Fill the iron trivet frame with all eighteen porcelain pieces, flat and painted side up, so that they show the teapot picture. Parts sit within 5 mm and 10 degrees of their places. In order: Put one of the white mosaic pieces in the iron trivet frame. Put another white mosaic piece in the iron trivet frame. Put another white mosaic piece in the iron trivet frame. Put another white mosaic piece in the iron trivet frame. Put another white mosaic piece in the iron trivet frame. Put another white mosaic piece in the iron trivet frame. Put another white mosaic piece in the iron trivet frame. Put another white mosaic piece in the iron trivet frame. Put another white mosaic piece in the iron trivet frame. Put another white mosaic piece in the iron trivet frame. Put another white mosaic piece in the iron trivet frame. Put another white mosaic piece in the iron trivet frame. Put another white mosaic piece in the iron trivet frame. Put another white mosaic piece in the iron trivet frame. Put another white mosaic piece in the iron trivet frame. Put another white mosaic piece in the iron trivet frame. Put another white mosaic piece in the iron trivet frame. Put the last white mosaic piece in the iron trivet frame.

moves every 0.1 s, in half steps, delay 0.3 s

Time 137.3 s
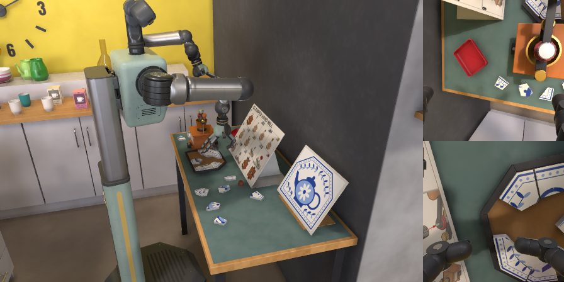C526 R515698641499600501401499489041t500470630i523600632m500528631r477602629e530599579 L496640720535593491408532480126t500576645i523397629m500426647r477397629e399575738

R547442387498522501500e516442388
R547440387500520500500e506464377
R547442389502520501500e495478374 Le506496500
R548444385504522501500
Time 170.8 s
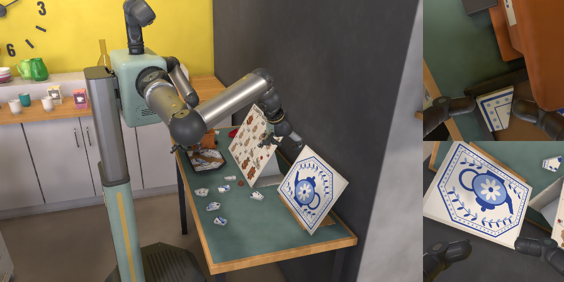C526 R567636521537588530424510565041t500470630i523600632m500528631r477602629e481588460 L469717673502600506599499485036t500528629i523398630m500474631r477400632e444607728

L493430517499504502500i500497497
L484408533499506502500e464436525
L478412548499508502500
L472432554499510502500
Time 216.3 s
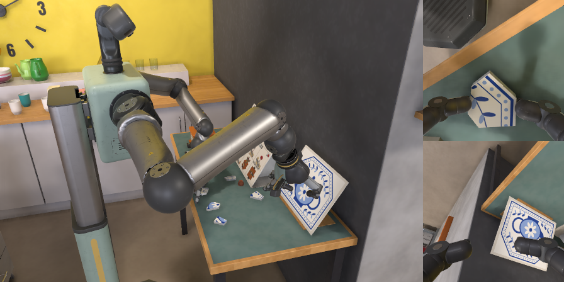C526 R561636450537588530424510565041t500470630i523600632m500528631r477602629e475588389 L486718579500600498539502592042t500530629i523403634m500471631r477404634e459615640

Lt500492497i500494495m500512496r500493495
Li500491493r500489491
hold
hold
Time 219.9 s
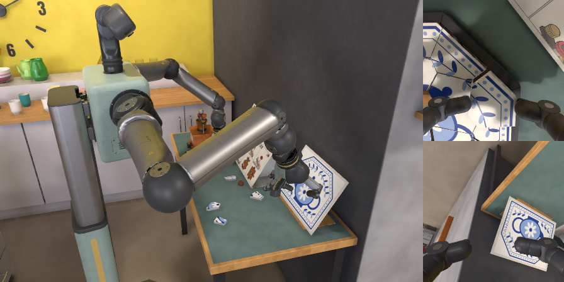C526 R561636450537588530424510565041t500470630i523600632m500528631r477602629e475588389 L511712647504600509582502443042t500530629i523396628m500471631r477398629e450594653

hold
hold
L498500501
L498502501
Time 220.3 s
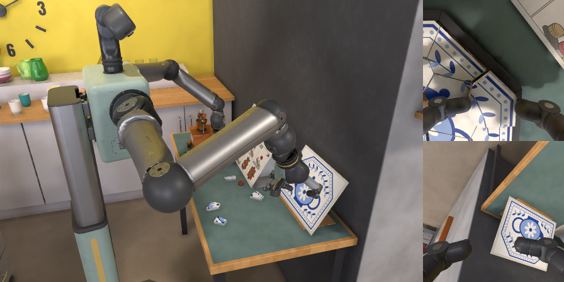C526 R561636450537588530424510565041t500470630i523600632m500528631r477602629e475588389 L511713647505599510582501443042t500530629i523396628m500471631r477397629e450595652

L498504501
L498504501
L494504500
L492502500
L492504500
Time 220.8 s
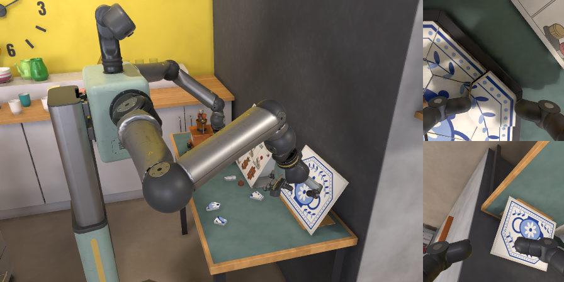C526 R561636450537588530424510565041t500470630i523600632m500528631r477602629e475588389 L511714647505599510582501443042t500530629i523396628m500471631r477397629e450596652

L496506501
L498506499
L500502500
hold
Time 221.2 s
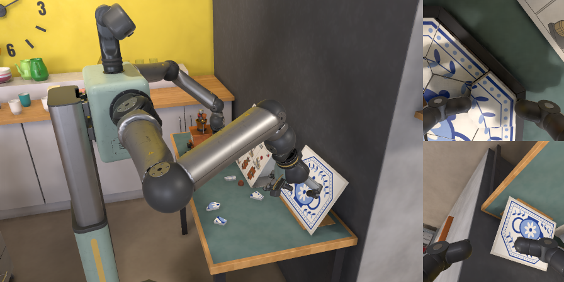C526 R561636450537588530424510565041t500470630i523600632m500528631r477602629e475588389 L510715647505599510582501443042t500530629i523396628m500471631r477397629e450596652

hold
Lt500494498m500509497r500498498
Lt500498499m500503499r500499499
Lt500501500m500499500r500499500
hold
Lt500502500
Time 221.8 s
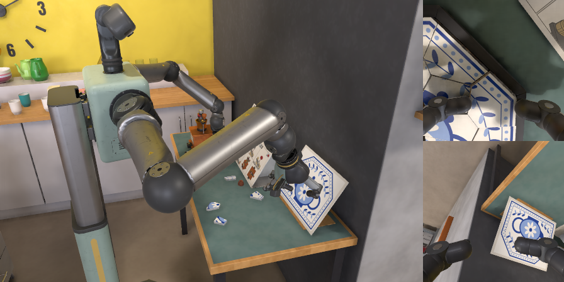C526 R561636450537588530424510565041t500470630i523600632m500528631r477602629e475588389 L510716647505599510582502443042t500530630i523396628m500471631r477397629e450597652

Lm500498500r500501501
L498500501t500502500m500497500r500502502
hold
Lm500497501r500501501
Lt500501500
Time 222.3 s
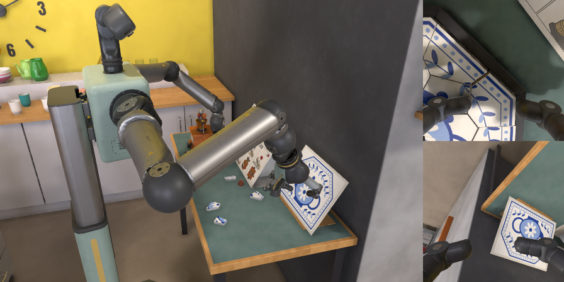C526 R561636450537588530424510565041t500470630i523600632m500528631r477602629e475588389 L510716647505599510582501443043t500531629i523396628m500470631r477397629e450597652

Lm500497501
Lr500499499
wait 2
Lr500500501
L499494498t500502500m500496503
L500482492496498499500r500499500
L506470471494492498500t500502501m500498502
L513462441494484498500t500501501m500502499
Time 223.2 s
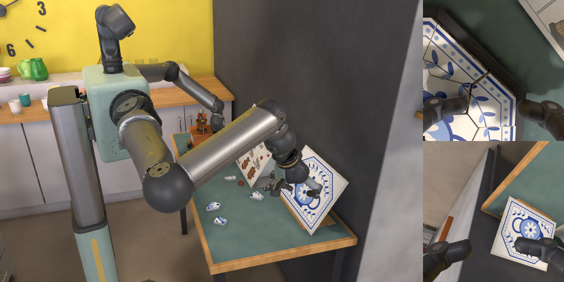C526 R561636450537588530424510565041t500470630i523600632m500528631r477602629e475588389 L510716647505599510582502443048t500533629i523396628m500468630r477398629e450597652

L520460410492476498500i500501501
L527462391492470498500
L531468380492468500500t500499499
L535472373492466500500
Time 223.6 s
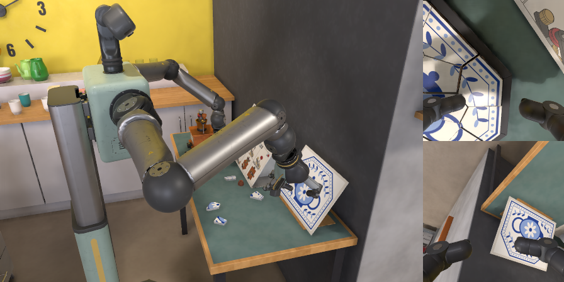C526 R561636450537588530424510565041t500470630i523600632m500528631r477602629e475588389 L512711640506600507586499449052t500535630i523396628m500465633r477398630e451595652

L537476373492466500500m500501500
L535482377489468501500e559508440
L538486376489466501500
L540492374491464502500
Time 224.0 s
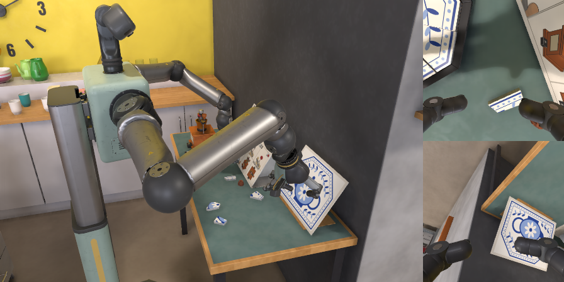C526 R561636450537588530424510565041t500470630i523600632m500528631r477602629e475588389 L519703614506600502595495471050t500534630i523397629m500467632r477398629e460595645

L547504380489458501500
L562518393489446503500
L570532424488442505500
L568546451486442504500
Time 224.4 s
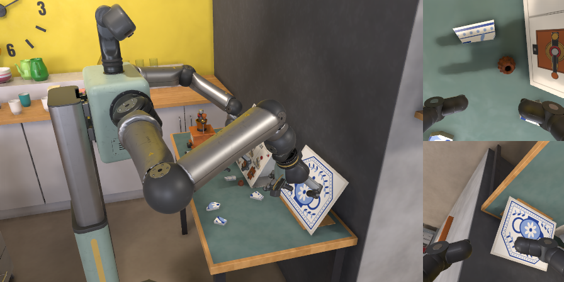C526 R561636450537588530424510565041t500470630i523600632m500528631r477602629e475588389 L528701587505600497600495496049t500534629i523397629m500467632r477398629e472598631

L552550480489454503500
L526540495494476500500
L508524502496492499500
hold
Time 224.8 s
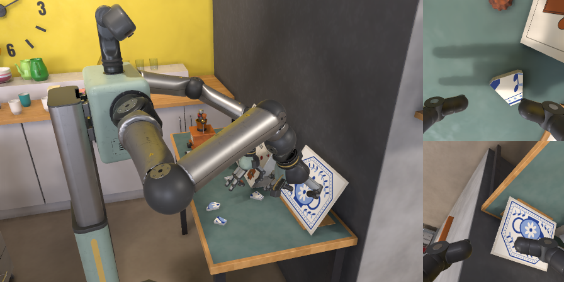C526 R561636450537588530424510565041t500470630i523600632m500528631r477602629e475588389 L543708569504599490593500538049t500534629i523397629m500467632r477397629e481608611

hold
L498498501501500498500
L498498501
hold
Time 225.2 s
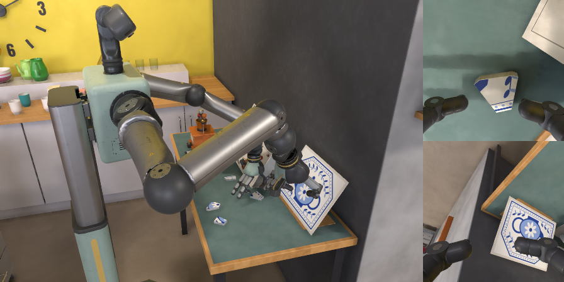C526 R561636450537588530424510565041t500470630i523600632m500528631r477602629e475588389 L547714568505599486588503548049t500534629i523397629m500467632r477397629e482612605

L497504503
L495516503
L495522503
L495518503
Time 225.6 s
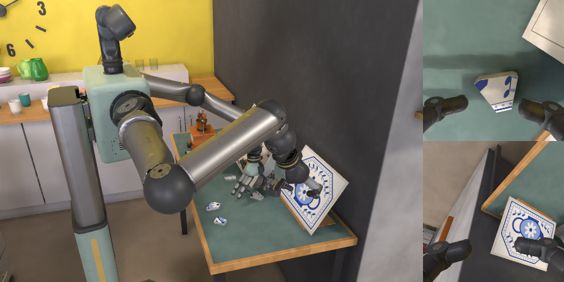C526 R561636450537588530424510565041t500470630i523600632m500528631r477602629e475588389 L547714568505599487588502548049t500534629i523397629m500467632r477397629e481612605

L496512501
L496508499
L498504501
L498502501
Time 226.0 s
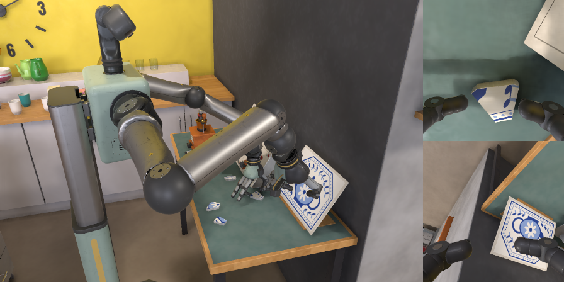C526 R561636450537588530424510565041t500470630i523600632m500528631r477602629e475588389 L547718568505599487588502548049t500534629i523397629m500467632r477397629e481614604

hold
hold
hold
L497500503t500497500m500503499
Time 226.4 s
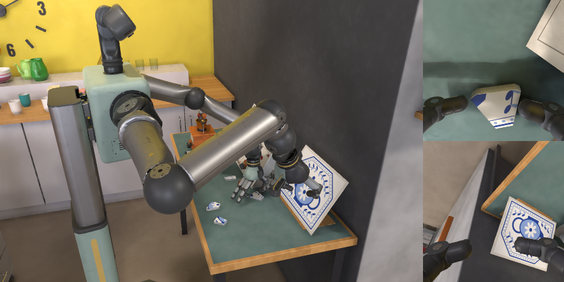C526 R561636450537588530424510565041t500470630i523600632m500528631r477602629e475588389 L547720568505599487588502548049t500534629i523397629m500467632r477397629e481615603

Lt500494500m500507499
L496500501t500491500m500510499
Lt500499500i500501501m500503499r500501501
Li500502502m500503499r500503503
Li500503502m500503498r500504503
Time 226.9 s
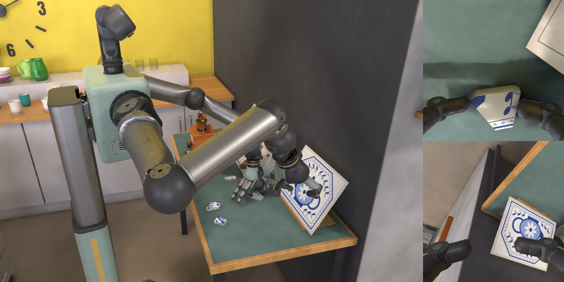C526 R561636450537588530424510565041t500470630i523600632m500528631r477602629e475588389 L547720568505599487588502548044t500532629i523397629m500470631r477397629e481615603

Lt500495498i500503502m500507498r500505504
Li500502502
Li500503503r500502502
hold
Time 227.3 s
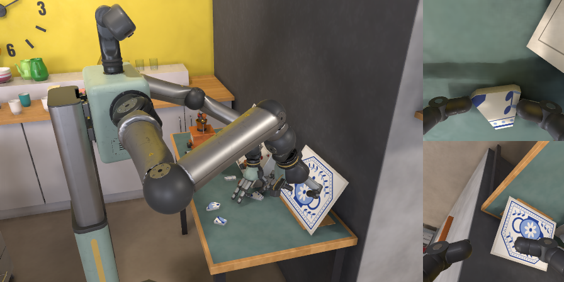C526 R561636450537588530424510565041t500470630i523600632m500528631r477602629e475588389 L547720568505599487588502548043t500532629i523399631m500471631r477400631e481615603

L496498501t500494498i500501501m500508498r500502502
L496494501t500493498r500503502
L498488501m500510497
L498482501t500492497i500501500m500511496r500502501
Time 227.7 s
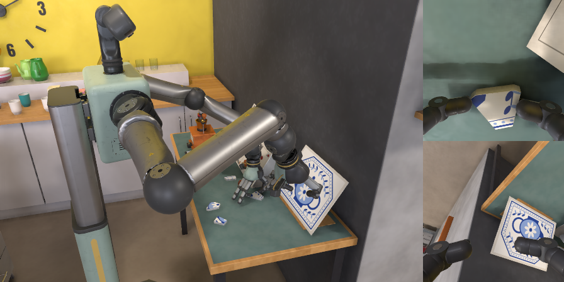C526 R561636450537588530424510565041t500470630i523600632m500528631r477602629e475588389 L547720568505599487588502548042t500531629i523403634m500471631r477403634e481615603

L498486501i500501501m500512495r500502501
hold
Lt500491497i500504503m500514495r500502502
Li500502501m500515494r500502502
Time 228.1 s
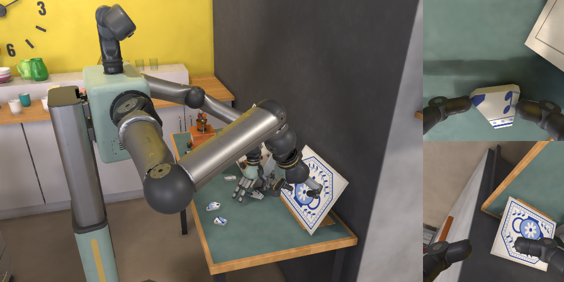C526 R561636450537588530424510565041t500470630i523600632m500528631r477602629e475588389 L547717568505599487588502548042t500531629i523403634m500471631r477406636e481614604

L496496501t500490496i500494495r500494496
Li500491492r500489491
hold
Li500497497
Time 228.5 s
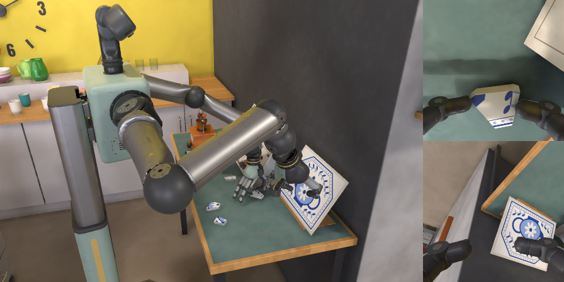C526 R561636450537588530424510565041t500470630i523600632m500528631r477602629e475588389 L547717568505599487588502548042t500531629i523406636m500471631r477408637e481614604

Li500495495r500497497
Li500495495
Li500495495
hold
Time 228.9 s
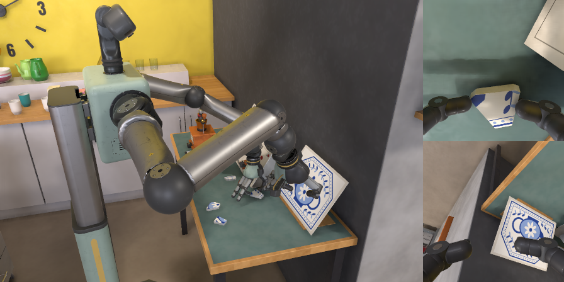C526 R561636450537588530424510565041t500470630i523600632m500528631r477602629e475588389 L546717568505599487588502548042t500531629i523399631m500471631r477397629e481614605

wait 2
L496490501
L494476500502496501500
L479454500504488501500
L461436499506480502500
L435434502507464504500
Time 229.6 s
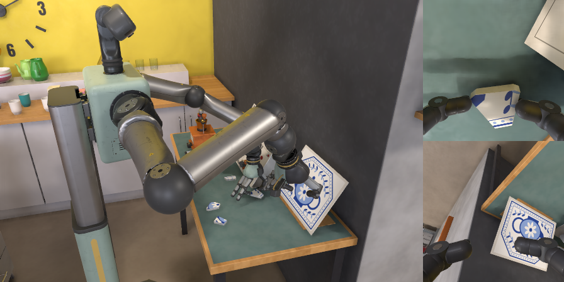C526 R561636450537588530424510565041t500470630i523600632m500528631r477602629e475588389 L546716568505599487588502548042t500531629i523398630m500471631r477397628e481614605

L414446510507448504500e475486564
L411462541505436504500e468472574
L416474574503426505500e460464582
L427488602503424505500e453462582
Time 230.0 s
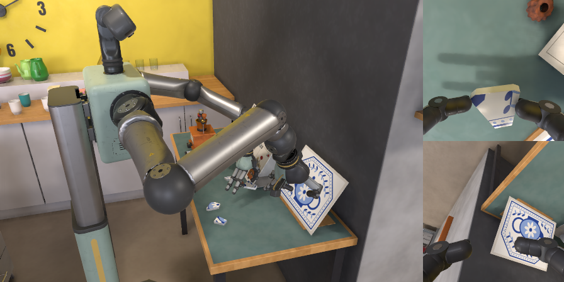C526 R561636450537588530424510565041t500470630i523600632m500528631r477602629e475588389 L536704568506600493575501566042t500531629i523398630m500471631r477397628e478610615

L438498613503428505500e444472580
L445502619501428502500e432492576
L444504621502428501500e425498572
L440506620502428501500
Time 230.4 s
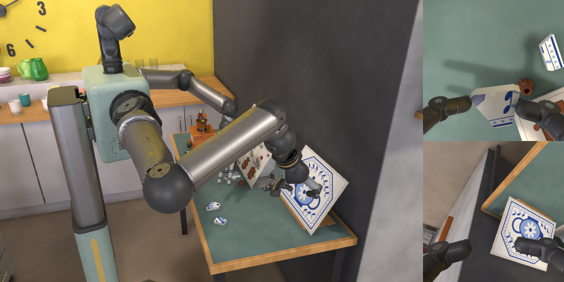C526 R561636450537588530424510565041t500470630i523600632m500528631r477602629e475588389 L519699585506600499531499595042t500531629i523398629m500471631r477397628e469603633

L441506616502428499500
L440510614502428499500
L438512613503428497500
L438514615503428497500
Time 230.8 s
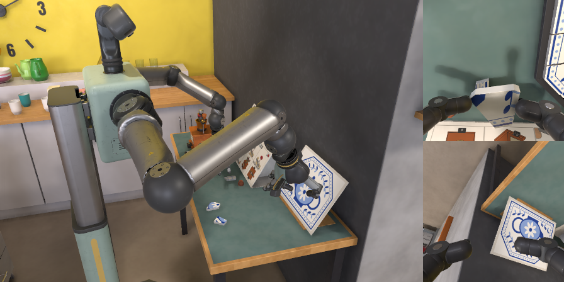C526 R561636450537588530424510565041t500470630i523600632m500528631r477602629e475588389 L509700608506600502484499599042t500531629i523398629m500471631r477397628e453601650

L438514613503428497500
L438516613502428494500e419494527
L442516608502432492500e421498521
L448518595504440493500e436504513
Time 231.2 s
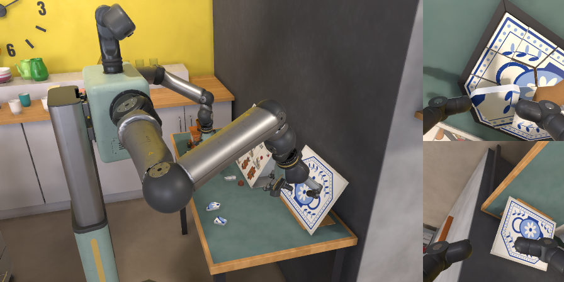C526 R561636450537588530424510565041t500470630i523600632m500528631r477602629e475588389 L494704636505600508429498570042t500531629i523398629m500471631r477397628e433602660

L454522580506448493500e452506507
L470520554506466495500e474504503
L483518529505482497500e489504501
L493510510502492499500
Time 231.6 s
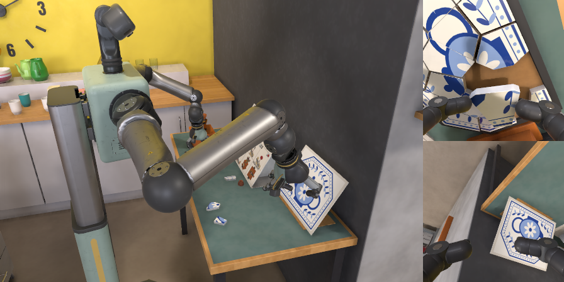C526 R561636450537588530424510565041t500470630i523600632m500528631r477602629e475588389 L482708658505599512404502528042t500531629i523398629m500471631r477397628e416602665

hold
L499498498
hold
hold
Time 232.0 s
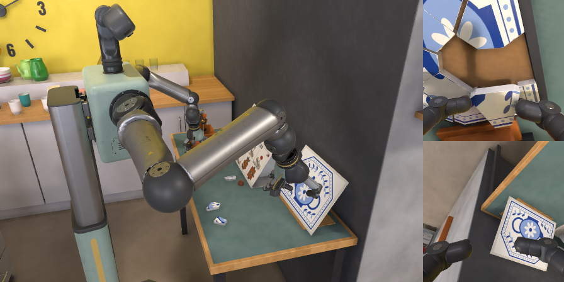C526 R561636450537588530424510565041t500470630i523600632m500528631r477602629e475588389 L479711665505599515401503515042t500531629i523398629m500471631r477397628e412603665

hold
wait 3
L498504499
L498508499
L496512499
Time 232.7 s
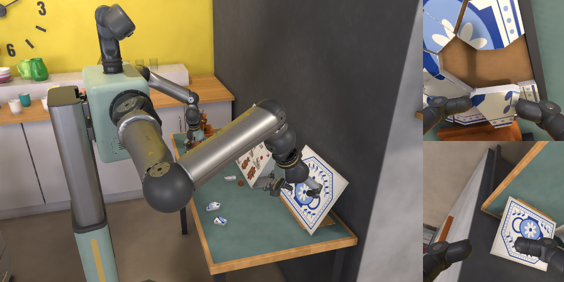C526 R561636450537588530424510565041t500470630i523600632m500528631r477602629e475588389 L479711664505599515401503516042t500531629i523398629m500471631r477397628e412603665

L496512501502500499500
L498512501
L498510499500500500500
L498508501
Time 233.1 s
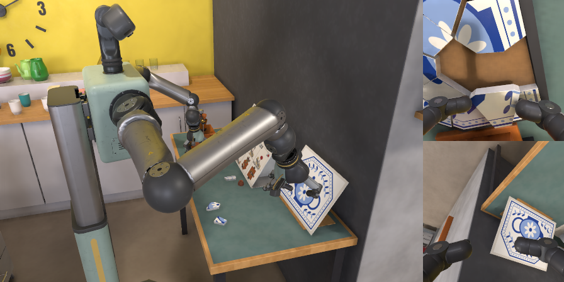C526 R561636450537588530424510565041t500470630i523600632m500528631r477602629e475588389 L479713664505599515401503516042t500531629i523398629m500471631r477397628e413604665

L499504504
L498500506
L500500508
L499500510
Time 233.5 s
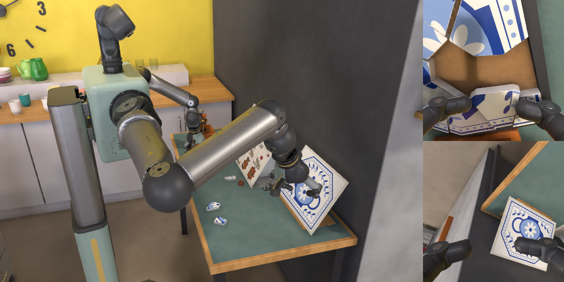C526 R561636450537588530424510565041t500470630i523600632m500528631r477602629e475588389 L479716665505599516401503516042t500531629i523398629m500471631r477397628e413605665

L500498508
L500500506
L499500504
hold
